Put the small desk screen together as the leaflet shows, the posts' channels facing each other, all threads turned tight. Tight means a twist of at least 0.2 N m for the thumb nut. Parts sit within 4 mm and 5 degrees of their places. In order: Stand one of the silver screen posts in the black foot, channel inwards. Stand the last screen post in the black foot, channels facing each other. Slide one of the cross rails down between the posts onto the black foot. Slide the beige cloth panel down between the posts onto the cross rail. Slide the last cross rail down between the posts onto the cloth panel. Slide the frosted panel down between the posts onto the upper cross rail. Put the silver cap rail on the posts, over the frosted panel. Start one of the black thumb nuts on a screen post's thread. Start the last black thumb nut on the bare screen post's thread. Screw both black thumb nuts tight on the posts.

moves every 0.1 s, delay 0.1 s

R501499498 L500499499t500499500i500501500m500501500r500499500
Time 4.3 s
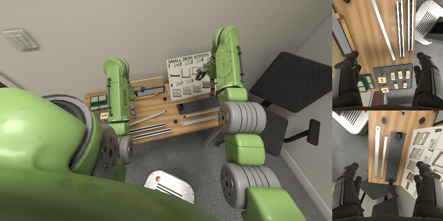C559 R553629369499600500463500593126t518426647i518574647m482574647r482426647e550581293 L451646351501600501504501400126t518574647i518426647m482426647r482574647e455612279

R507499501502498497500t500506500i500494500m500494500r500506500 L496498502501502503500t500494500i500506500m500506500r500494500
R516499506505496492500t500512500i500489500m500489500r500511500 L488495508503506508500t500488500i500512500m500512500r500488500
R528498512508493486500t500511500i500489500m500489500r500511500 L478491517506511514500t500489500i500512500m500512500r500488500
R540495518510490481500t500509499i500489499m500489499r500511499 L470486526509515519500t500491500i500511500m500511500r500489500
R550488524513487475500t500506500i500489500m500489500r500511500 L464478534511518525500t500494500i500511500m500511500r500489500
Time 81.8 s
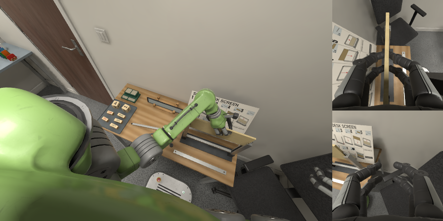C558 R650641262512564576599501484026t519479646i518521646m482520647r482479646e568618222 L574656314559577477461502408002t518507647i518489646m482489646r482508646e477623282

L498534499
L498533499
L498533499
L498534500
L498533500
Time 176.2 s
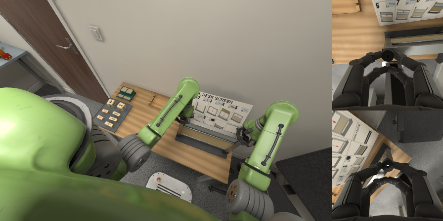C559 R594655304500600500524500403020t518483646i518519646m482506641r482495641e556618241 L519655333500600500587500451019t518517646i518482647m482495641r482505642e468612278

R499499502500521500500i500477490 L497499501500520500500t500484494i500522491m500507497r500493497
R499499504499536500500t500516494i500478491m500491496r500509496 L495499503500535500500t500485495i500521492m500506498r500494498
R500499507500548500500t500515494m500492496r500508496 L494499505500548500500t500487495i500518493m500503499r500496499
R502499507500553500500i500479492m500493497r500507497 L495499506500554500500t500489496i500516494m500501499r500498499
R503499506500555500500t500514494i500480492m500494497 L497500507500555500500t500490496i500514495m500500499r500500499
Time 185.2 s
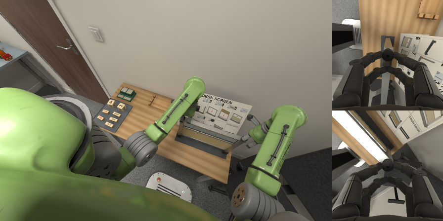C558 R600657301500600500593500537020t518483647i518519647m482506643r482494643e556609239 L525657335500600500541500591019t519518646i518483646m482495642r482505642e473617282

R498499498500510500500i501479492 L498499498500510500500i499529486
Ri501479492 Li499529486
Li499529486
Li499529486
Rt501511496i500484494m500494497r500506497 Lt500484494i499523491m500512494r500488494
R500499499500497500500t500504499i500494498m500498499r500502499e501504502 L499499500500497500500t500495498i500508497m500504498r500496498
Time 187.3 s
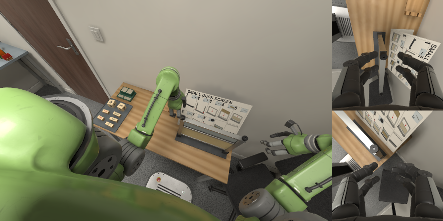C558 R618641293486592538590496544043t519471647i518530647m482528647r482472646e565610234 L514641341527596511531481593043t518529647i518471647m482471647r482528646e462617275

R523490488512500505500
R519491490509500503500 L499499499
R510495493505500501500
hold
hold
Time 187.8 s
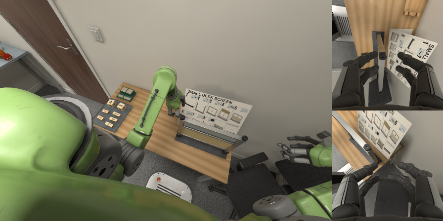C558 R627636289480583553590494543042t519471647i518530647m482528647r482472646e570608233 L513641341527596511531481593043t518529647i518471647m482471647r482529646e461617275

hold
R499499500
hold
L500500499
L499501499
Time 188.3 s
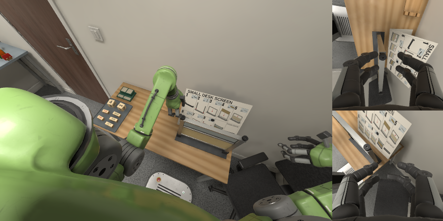C558 R628636289480583553590494543042t519471647i518530647m482528647r482472646e570608233 L514641341527596511531481593043t518529647i518471647m482471647r482529646e462617275

L499501500
hold
hold
hold
L495498504
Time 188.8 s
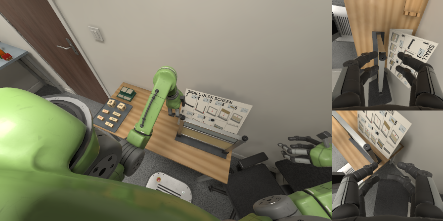C558 R628636289480583553590494543042t519471647i518530647m482528647r482472646e570608233 L514641341527596511531481593043t518529647i518471647m482471647r482529646e462617275

L490497511
L485496519
L481495524
L479495527
L479495526
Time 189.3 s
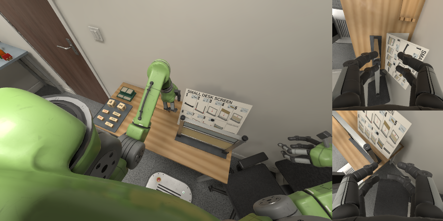C558 R628636289480583553590494543042t519471647i518530647m482528647r482472646e570608233 L505639353527596510531481593043t518529647i518471647m482471647r482529646e463615282

L483496520
L488497513500500500500
L494498506
L498498501
hold
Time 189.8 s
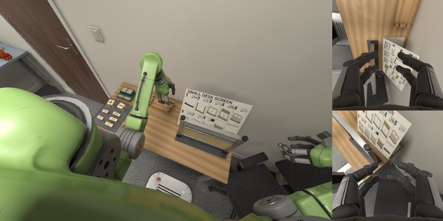C558 R628636289480583553590494543042t519471647i518530647m482528647r482472646e570608232 L501638359527596510531482593043t518529647i518471647m482471647r482529646e463613287

hold
hold
hold
hold
hold
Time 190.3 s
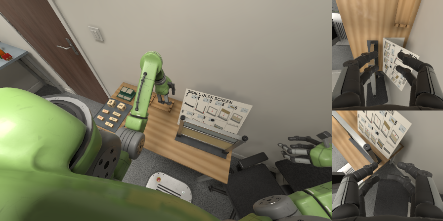C558 R628636289480583552590494543042t519471647i518530647m482528647r482472646e570608232 L501638359527596510531481593043t518529647i518471647m482471647r482529646e463613287

hold
hold
hold
hold
hold
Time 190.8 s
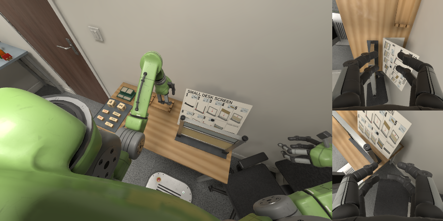C558 R628636289480583552590494543042t519471647i518530647m482528647r482472646e570608232 L501638359527596510531481593043t518529647i518471647m482471647r482529646e463613287

done
